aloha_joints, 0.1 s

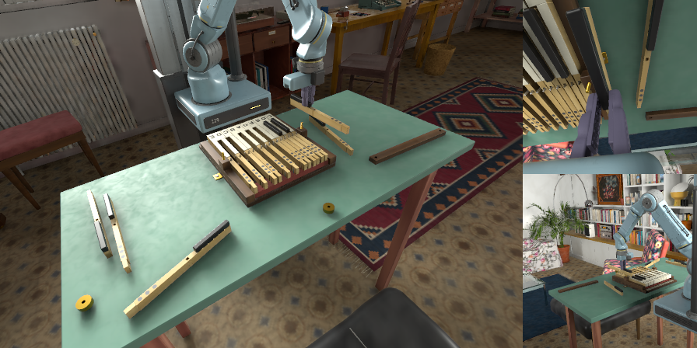R joints -35 31 -23 111 5 48 -10, 508 138 133, 1 0 -100, 3 100 0, 10. Torso joints 519. Base. Camera 1089 -361 479, -68 37 -63, 53 85 -8
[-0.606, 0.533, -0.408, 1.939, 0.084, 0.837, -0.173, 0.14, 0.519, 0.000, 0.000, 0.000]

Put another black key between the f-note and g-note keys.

[-0.508, 0.495, -0.409, 2.004, 0.083, 0.802, -0.269, 0.00, 0.520, 0.000, 0.000, 0.000]
